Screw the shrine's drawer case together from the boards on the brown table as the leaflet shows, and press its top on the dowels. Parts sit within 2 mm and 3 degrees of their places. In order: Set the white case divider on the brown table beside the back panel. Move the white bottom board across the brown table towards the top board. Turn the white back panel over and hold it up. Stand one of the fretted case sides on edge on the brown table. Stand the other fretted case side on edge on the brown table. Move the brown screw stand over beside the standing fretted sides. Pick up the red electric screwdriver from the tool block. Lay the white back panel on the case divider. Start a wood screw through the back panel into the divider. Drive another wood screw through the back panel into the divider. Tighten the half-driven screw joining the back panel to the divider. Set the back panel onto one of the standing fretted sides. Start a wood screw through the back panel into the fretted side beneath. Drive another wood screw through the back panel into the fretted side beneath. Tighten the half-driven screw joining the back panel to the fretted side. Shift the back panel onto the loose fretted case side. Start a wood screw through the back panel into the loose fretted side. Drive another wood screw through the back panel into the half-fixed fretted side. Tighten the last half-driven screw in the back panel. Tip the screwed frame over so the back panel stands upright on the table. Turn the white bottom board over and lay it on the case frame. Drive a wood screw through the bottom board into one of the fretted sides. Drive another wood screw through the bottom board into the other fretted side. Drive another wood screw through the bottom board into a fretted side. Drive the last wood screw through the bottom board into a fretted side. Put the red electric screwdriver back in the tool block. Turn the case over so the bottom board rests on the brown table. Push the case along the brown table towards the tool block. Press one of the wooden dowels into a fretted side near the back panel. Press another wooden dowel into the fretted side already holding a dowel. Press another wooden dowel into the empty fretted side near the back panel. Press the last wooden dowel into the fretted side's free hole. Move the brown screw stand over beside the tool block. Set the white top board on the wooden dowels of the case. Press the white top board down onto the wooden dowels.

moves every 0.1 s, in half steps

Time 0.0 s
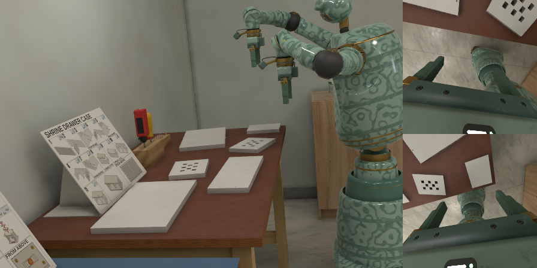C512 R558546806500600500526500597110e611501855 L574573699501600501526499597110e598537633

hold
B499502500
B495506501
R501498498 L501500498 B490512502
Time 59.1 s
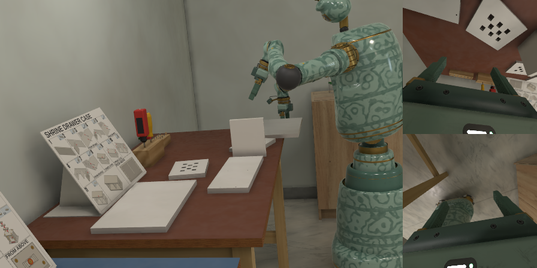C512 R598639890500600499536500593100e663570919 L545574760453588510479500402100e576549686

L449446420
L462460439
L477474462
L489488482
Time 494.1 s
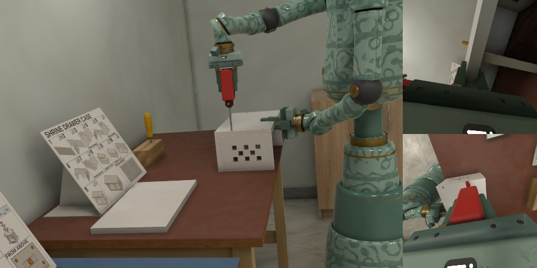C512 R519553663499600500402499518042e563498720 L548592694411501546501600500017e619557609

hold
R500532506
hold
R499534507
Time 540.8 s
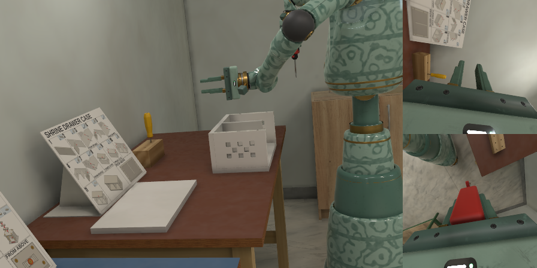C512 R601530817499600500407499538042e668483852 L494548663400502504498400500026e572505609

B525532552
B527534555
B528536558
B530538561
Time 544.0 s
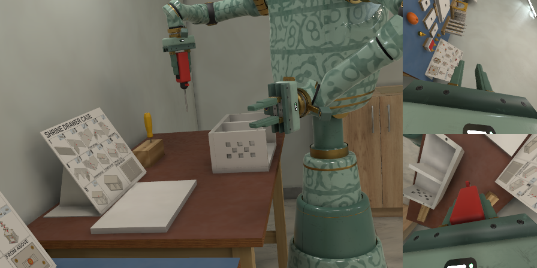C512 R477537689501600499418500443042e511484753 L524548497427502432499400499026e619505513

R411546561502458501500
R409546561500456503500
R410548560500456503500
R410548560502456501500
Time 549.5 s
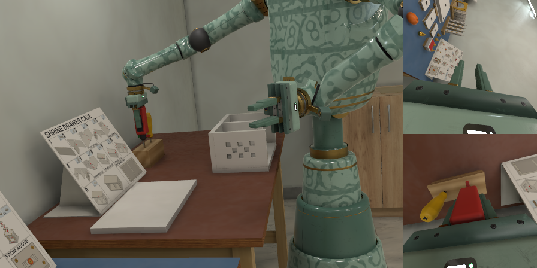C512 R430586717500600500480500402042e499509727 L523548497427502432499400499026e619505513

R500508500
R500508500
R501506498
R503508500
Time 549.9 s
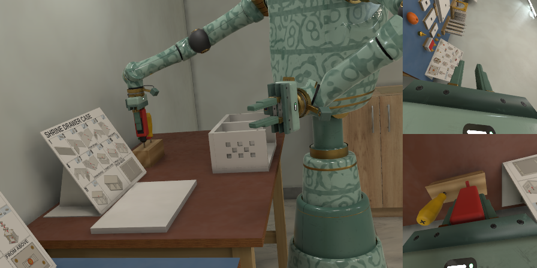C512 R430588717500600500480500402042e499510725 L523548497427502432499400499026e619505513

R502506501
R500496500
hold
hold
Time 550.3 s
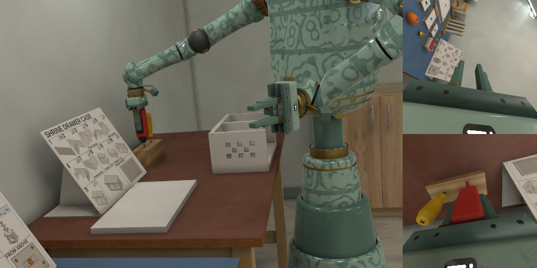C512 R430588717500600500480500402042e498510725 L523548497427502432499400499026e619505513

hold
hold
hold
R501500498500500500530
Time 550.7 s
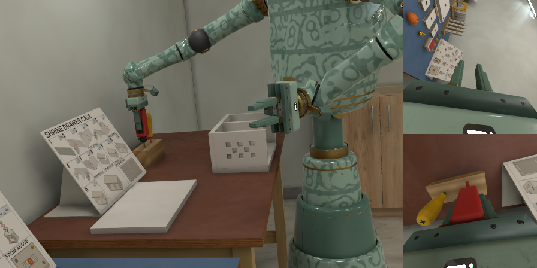C512 R430588717500600500480500402042e498510725 L523548497427502432499400499026e619505513

hold
hold
hold
R502498501
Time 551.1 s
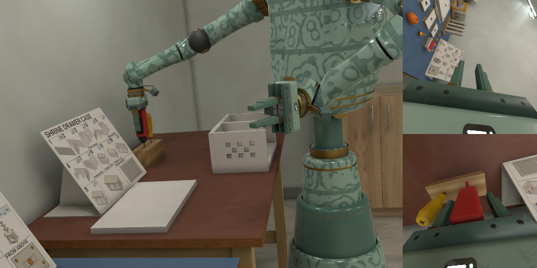C512 R430588717500600500480500402072e498510725 L524548497427502432499400499026e619505513

R502492501
R500480500
R500458500
R501436498
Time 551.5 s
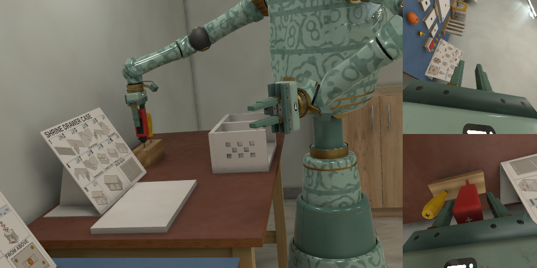C512 R430584716500600500480500402072e499508728 L523548497427502432499400499026e619505513

R503420500500502500500
R506418492500504500500
R522434471500510500500
R541454448498518499500
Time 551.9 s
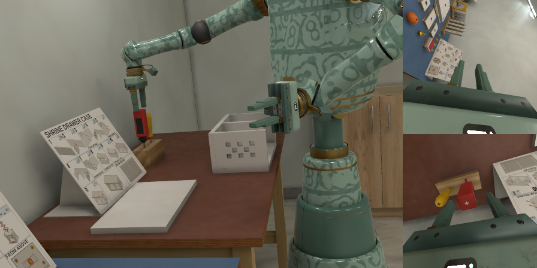C512 R433567713499600500475500403072e501501736 L524548497427502432499400499026e619505513

R562478427500526497500
R576492410500534500500
R584500401500536500500
R585502399498536499500
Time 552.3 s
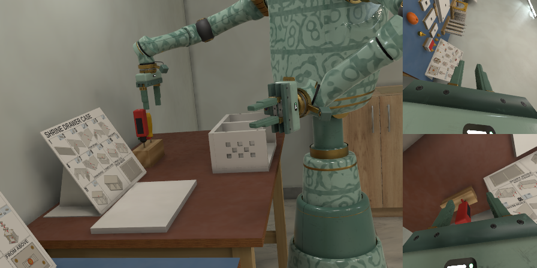C512 R449565694499600501453500412072e504500741 L524548497427502432499400499026e619505513

R584502398500536497500
R583504400500536497460
R580512403498536499460e483512470
R571528413498536499460
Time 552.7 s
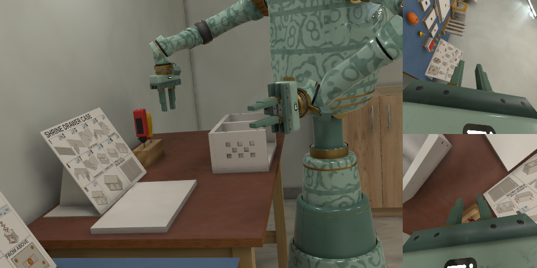C512 R466567674499600501432500427020e502502737 L524548497427502432499400499026e619505513

R558556429498534499488
R544574448498532499500
R529566469500524500500
R517544483500514500500
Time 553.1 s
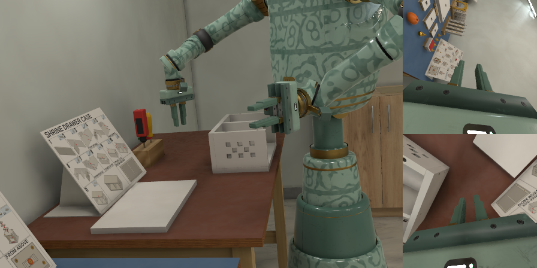C512 R473579664500600501419500442019e501510730 L523549497427502432499400499026e619505513

R509520492499506502500
R503506497
hold
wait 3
R500500503
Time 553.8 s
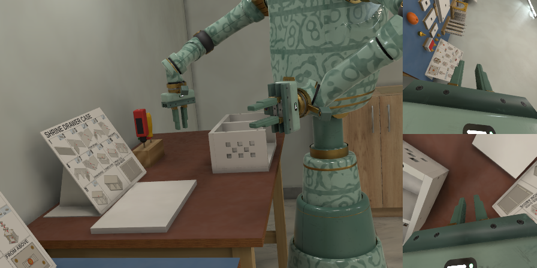C512 R474582663499600500417500444019e501511729 L524548497427502432499400499026e619505513

hold
hold
hold
B500499497
B499498489
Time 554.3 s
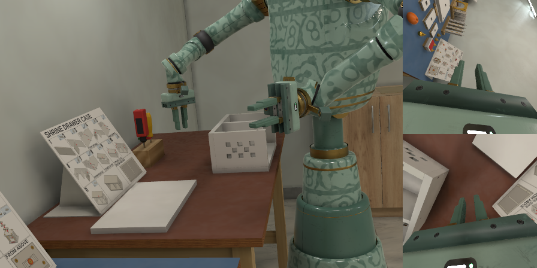C512 R474582664499600500417500444019e501511730 L523548497427502432499400499026e618505513

B497495477
B496492466
R502500504 B495490456
B494489446
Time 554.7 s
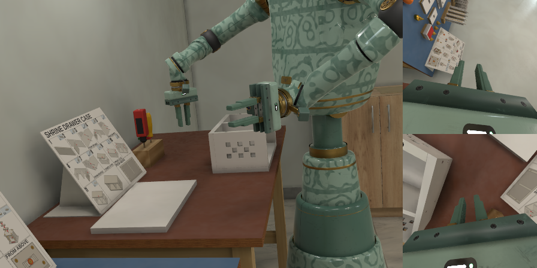C512 R477582679499600500412500452019e510511741 L510548508421502439499400499026e606505515

B492487437
B491485430
B491484426
B491483422
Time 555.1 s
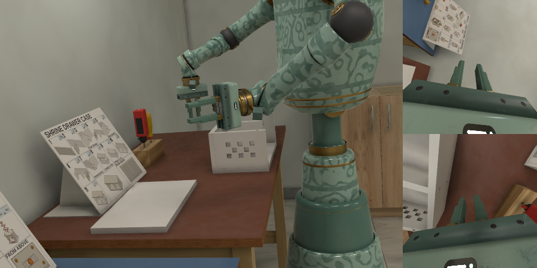C512 R485582705500600500405500468019e532511764 L488548531411502454498400499026e581505522

B490483419
B490483419
B490483421
B490483424
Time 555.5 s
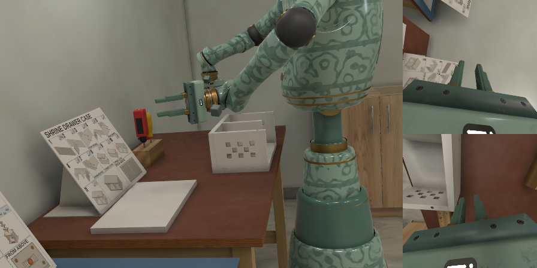C512 R506582741500600500400500494019e563511784 L464548573402502478498400500026e554505538

B491485429
B492486436
B494488444
B495490453
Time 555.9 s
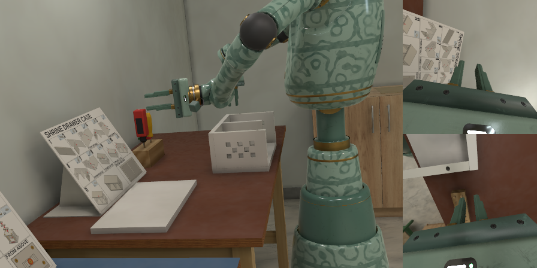C512 R525582762500600500401500511019e591511795 L454548603400502496498400500026e535505555

B496492463
B497494475
B498497487
hold
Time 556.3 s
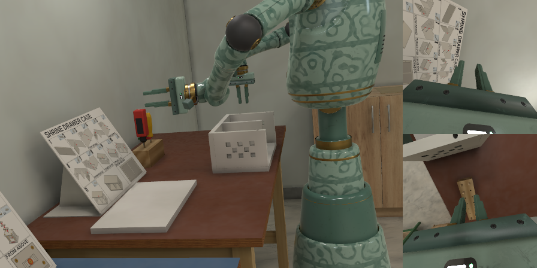C512 R537582772500600500402500521019e603511798 L451548621400502506498400500026e528505563

hold
hold
hold
hold
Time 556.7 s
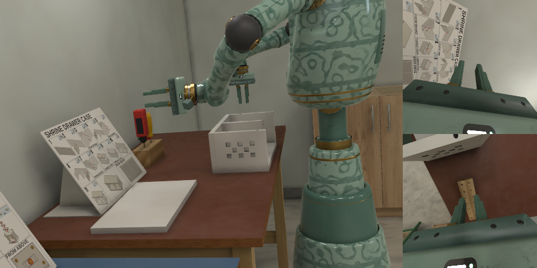C512 R537582772500600501402500521019e603511798 L451548621400502506498400500026e528505563

hold
hold
R500514500
R500534500
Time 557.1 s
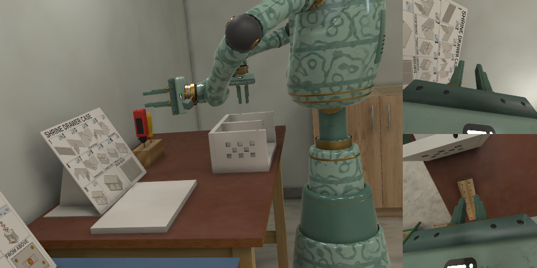C512 R537583772500600501402500521019e603512798 L451548621400502506498400500026e528505563

R500564500
R500584500500498500500
R500590500
R500580500
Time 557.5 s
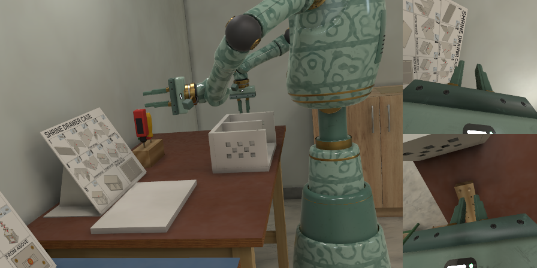C512 R537599772501600500402500520019e601519793 L451548621400502506498400500026e528505563

R500558500
R500532500
R500514500
hold
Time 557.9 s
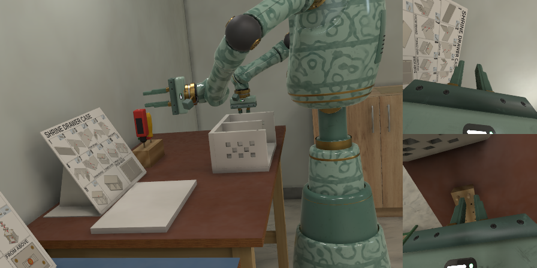C512 R537607772500600500402500520019e600523790 L451548621400502506498400500026e528505563

hold
hold
R503504503
R506512502
R504520501
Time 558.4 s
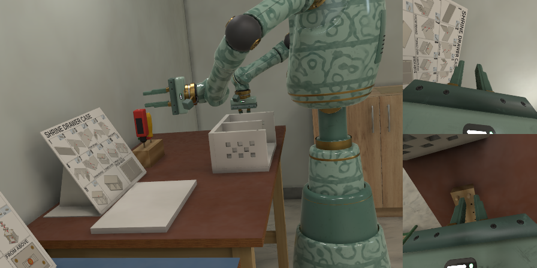C512 R537609772500600500402500520019e601523790 L451548621400502506498400500026e528505563

R504526501
R504522501
R501514498
R500506500
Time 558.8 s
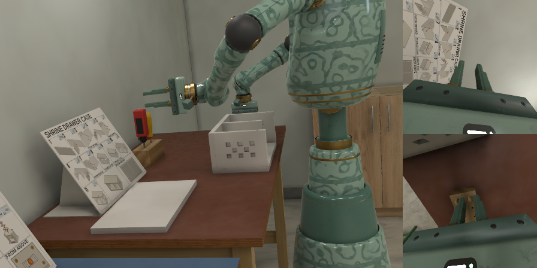C512 R538613772500600500402500520019e600525788 L451548621400502506498400500026e528505563

hold
hold
R500500500500500500481
hold
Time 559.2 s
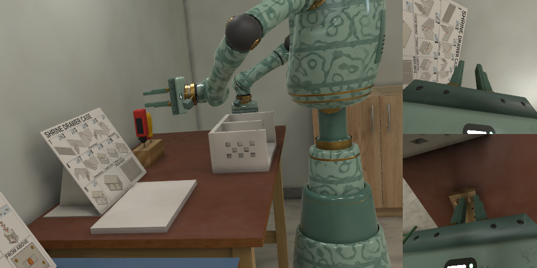C512 R538614772500600500402500520007e600526788 L451548621400502506498400500026e528505563

hold
hold
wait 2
R500488500
R500470497
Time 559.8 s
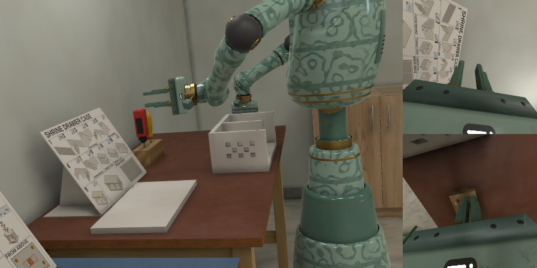C512 R537613772500600500402500520006e600525788 L451548621400502506498400500026e528505563

R498444490
R496420480
R493402468
R491394455498500499500
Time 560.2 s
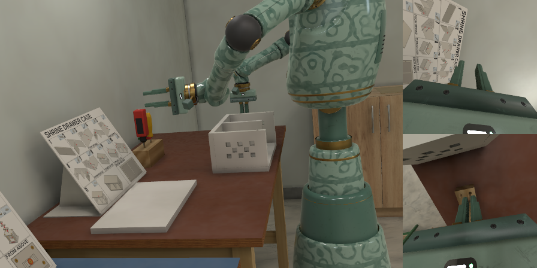C512 R537597768499600501402499520006e601519793 L451548621400502506498400500026e528505563

R487396447
R486406439
R484432420
R481460402
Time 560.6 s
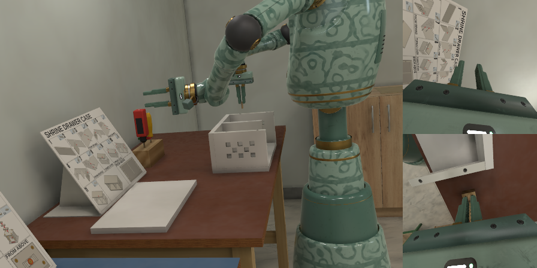C512 R534578755500600500402499520006e595514794 L451548621400502506498400500026e528505563

R477484388
R473494383
R473498380
R474500379
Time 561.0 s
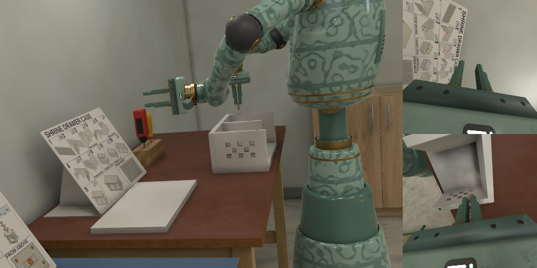C512 R529576731501600500402501520006e579518782 L451548621400502506498400500026e528505563

R474500379
R474498379
R474498379
R474498379
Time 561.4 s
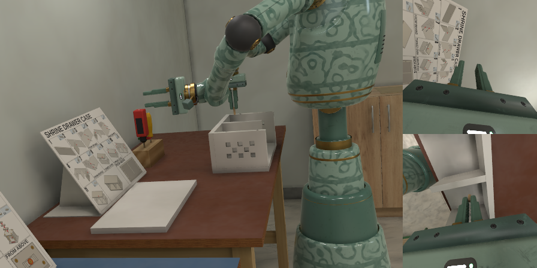C512 R523576705501600500402501520006e564520764 L451548621400502506498400500026e528505563

R476498380
R476498380e463506392
R475500381
R476500383
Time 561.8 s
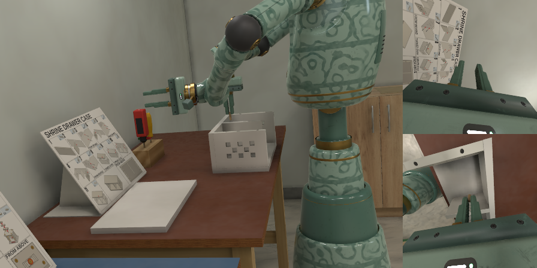C512 R518577680501600500402501520006e555520741 L451548621400502506498400500026e528505563

R477504397
R483512415499500504500
R489518448
R494516476
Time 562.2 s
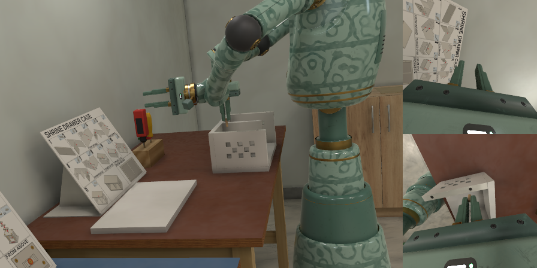C512 R514579662500600501402500520006e554519722 L451548621400502506498400500026e528505563

R498510496
R500504500
hold
hold
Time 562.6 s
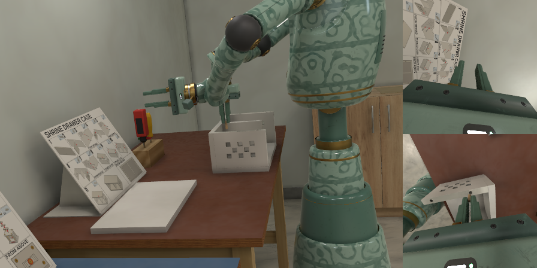C512 R514580661500600500402500520006e554519721 L451548621400502506498400500026e528505563

R498506499
R494512498
R495512496
R498512499
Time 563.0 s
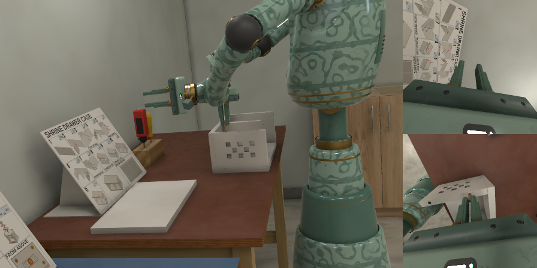C512 R513582660500600500402500520006e555519719 L451548621400502506498400500026e528505563

R500512500500500500500
R502512501
R501510498
R501514498
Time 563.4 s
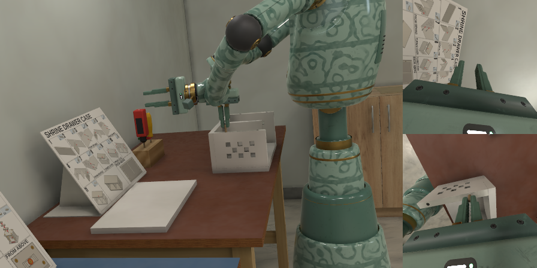C512 R513584661500600500402500520006e555520719 L451548621400502506498400500026e528505563

R501514498
R501514498
hold
R501512498
hold
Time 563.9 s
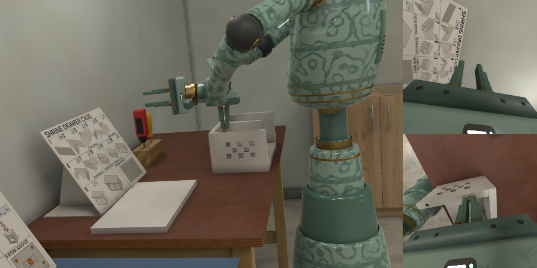C512 R513585661500600500402499520006e555520718 L451548621400502506498400500026e528505563

hold
R502506501500500500510
R502500501500500500509
R502496501
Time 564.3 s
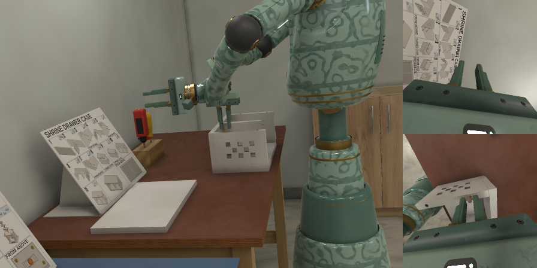C512 R513585661500600500402500520015e555521719 L451549621400502506498400500026e528505563

R502492501
R502484501
R500476500
R500482500
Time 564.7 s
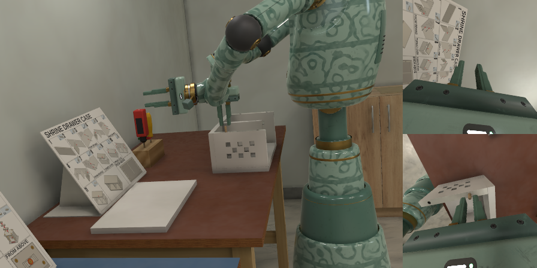C512 R513581661499600500402499520015e555520720 L451548621400502506498400500026e528505563

hold
hold
R502500501498500499485
hold
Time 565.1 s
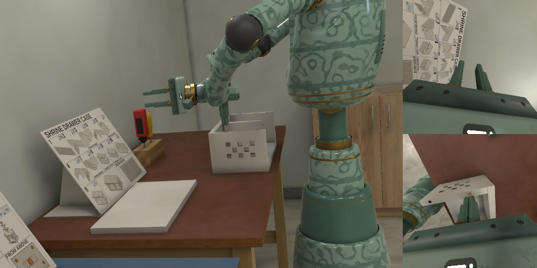C512 R513581661500600500402500520000e555519720 L451548621400502506498400500026e528505563

R500500500
hold
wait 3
R503504500
R503510500
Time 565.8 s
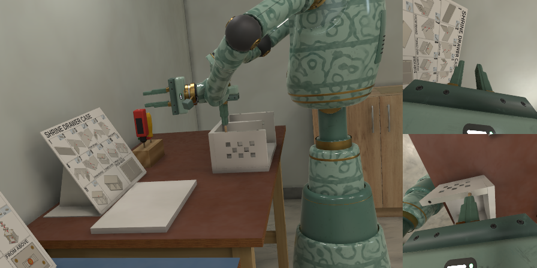C512 R513582661500600500402500520000e555519720 L451548621400502506498400500026e528505563

R500514500
R500512500
R500516500
R500520500
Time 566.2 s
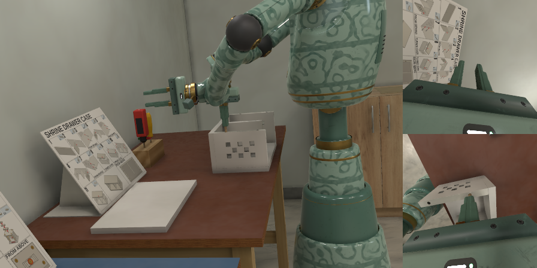C512 R513583661500600499402500520000e555520719 L451548621400502506498400500026e528505563

R500524500
R500526500
R500526500
hold
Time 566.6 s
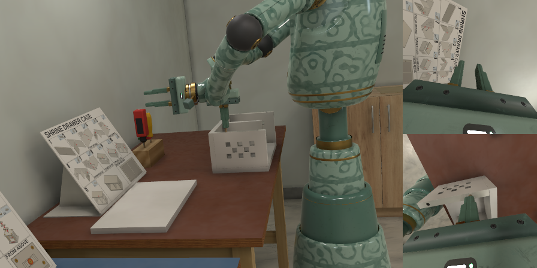C512 R513584661500600499402500520000e555520719 L451548621400501506499400500026e528505563

R499520502
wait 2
R499522502
hold
R499524502
R499526502
hold
R499526502
R499528502
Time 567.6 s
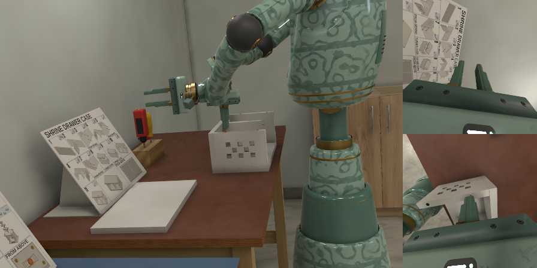C512 R513585661500600499402500520000e555520719 L451548621400501506499400500026e528505563

hold
R499530502
hold
hold
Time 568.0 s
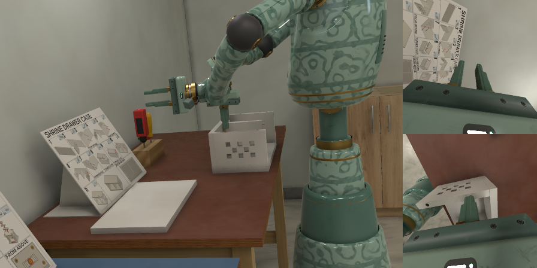C512 R513585661500600500402500520000e556521718 L451548621400501506499400500026e528505563

hold
R499530502
R499532502
hold
R499532502
hold
R499532502
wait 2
R499520502
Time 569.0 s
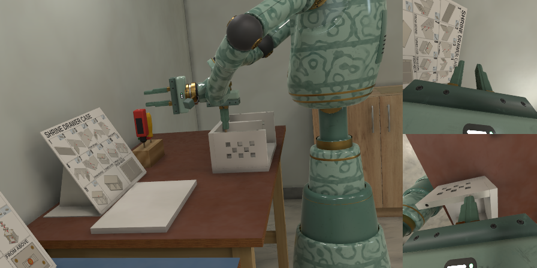C512 R513585661500600500402500520000e556521718 L452548621400501506499400500026e528505563

R500506503
R504486517
R509466536
R520466569
